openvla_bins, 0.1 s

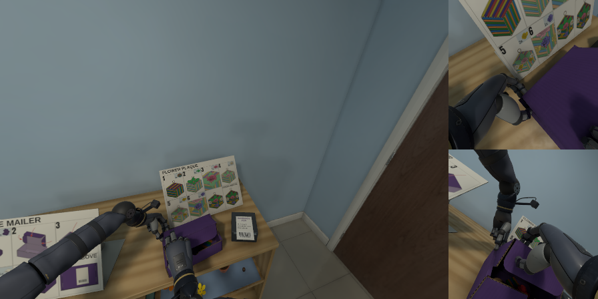R -189 357 555, -34 25 91, -29 -94 15, 29, tips 15 27 123, 23 70 125, 6 71 125, -10 41 61, -21 40 56. L -269 374 660, 40 90 16, 7 15 -99, 35, tips 15 -23 124, 23 -75 126, 6 -71 125, -10 -40 65, -21 -40 58. Base. Camera 726, 0 -88 -48

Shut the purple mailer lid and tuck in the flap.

129 132 129 138 126 133 75 128 127 128 128 128 128 128 128 128 128 128 128 128 128 128 128 128 128 128 128 128 89 128 128 128 128 128 128 128 128 128 128 128 128 128 128 128 128 128 128
